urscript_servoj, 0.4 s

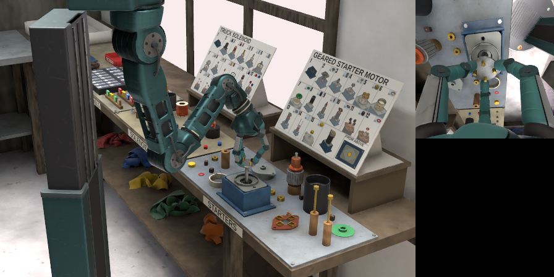R joints -47 7 124 -31 -101 -144, 354 214 146, 1 0 -100, -100 6 -1, 37, tips 0 -25 151, 24 14 152, -25 14 152. Torso joints 788. Base. Camera 340 -1473 951, -6 91 -40, 100 6 0
servoj([-0.8279, 0.1271, 2.1615, -0.5427, -1.7654, -2.5053])
rq_move(190)
set_thumb([0.000, -0.025, 0.151])
set_index([0.024, 0.014, 0.152])
set_middle([-0.025, 0.014, 0.152])
set_torso([0.788])
set_base([0.000, 0.000, 0.0000])

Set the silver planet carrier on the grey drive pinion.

servoj([-0.8264, 0.0701, 2.0784, -0.5322, -1.6436, -2.4333])
rq_move(216)
set_thumb([0.000, 0.000, 0.138])
set_index([-0.008, -0.005, 0.131])
set_middle([0.008, -0.005, 0.131])
set_base([0.000, 0.000, 0.0001])
